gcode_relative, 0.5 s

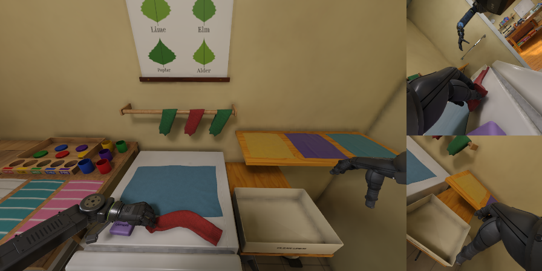R 375 -385 370, 0 0 -100, 100 0 0, 81, tips 13 -10 103, 18 89 104, 3 90 105, -11 90 102, -24 88 86. L 390 188 136, 1 -57 -82, -1 82 -57, 0, tips 14 -37 105, 18 -45 106, 3 -40 106, -10 -38 102, -23 -40 92. Base. Head 0 32. Camera 142 0 668, 85 0 -52, 0 -100 0

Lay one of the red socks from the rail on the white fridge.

T2 G91 G1 X0.0 Y0.0 Z0.0 A0.0 B0.0 C0.0 S0.4
T2 M100 (thumb) -4.8 38.4 22.8
T2 M100 (index) 2.0 -26.8 11.9
T2 M100 (middle) -2.1 -21.0 7.3
T2 M100 (ring) -1.1 -12.7 0.0
T2 M100 (little) -2.1 -12.6 1.0
